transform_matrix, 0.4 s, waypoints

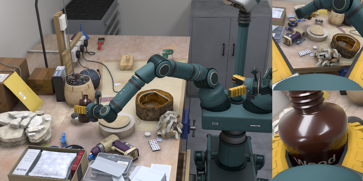R 363 -796 1057, -54 -82 -20, -76 57 -31, 58. L 468 -83 1278, -19 -98 -9, -98 19 0, 87. Camera 1993 -215 2120, -85 -16 -50, -16 99 -4
right matrix: -0.368 -0.758 -0.538 0.363 0.015 0.574 -0.819 -0.796 0.930 -0.309 -0.200 1.057; gripper: 0.058
left matrix: -0.015 -0.982 -0.186 0.468 -0.090 0.187 -0.978 -0.083 0.996 0.002 -0.091 1.278; gripper: 0.087

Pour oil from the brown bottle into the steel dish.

right matrix: -0.546 -0.652 -0.525 0.329 0.077 0.585 -0.807 -0.877 0.834 -0.481 -0.269 1.045; gripper: 0.048
left matrix: -0.015 -0.983 -0.185 0.469 -0.090 0.186 -0.978 -0.151 0.996 0.002 -0.091 1.246
